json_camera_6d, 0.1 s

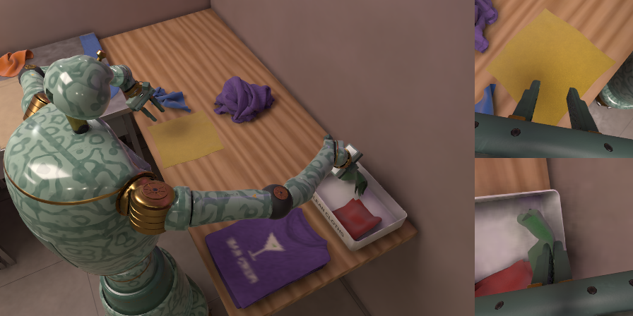R 406 34 1331, 55 24 80, 64 -74 -22, 4. L -320 -176 1525, 56 62 54, -54 77 -33, 40. Base. Camera 1984, -3 -64 -77
{"right": {"position": [0.406, 0.034, 1.331], "rotation": [-0.537, -0.631, 0.560, 0.640, -0.737, -0.216], "gripper": 0.004}, "left": {"position": [-0.320, -0.176, 1.525], "rotation": [0.624, 0.106, -0.774, -0.540, 0.774, -0.330], "gripper": 0.040}, "base": [0.000, 0.000, 0.000]}

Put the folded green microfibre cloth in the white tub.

{"right": {"position": [0.398, 0.044, 1.337], "rotation": [-0.539, -0.631, 0.558, 0.642, -0.737, -0.214], "gripper": 0.000}, "left": {"position": [-0.320, -0.176, 1.525], "rotation": [0.624, 0.106, -0.774, -0.540, 0.774, -0.329], "gripper": 0.040}, "base": [0.000, 0.000, 0.000]}
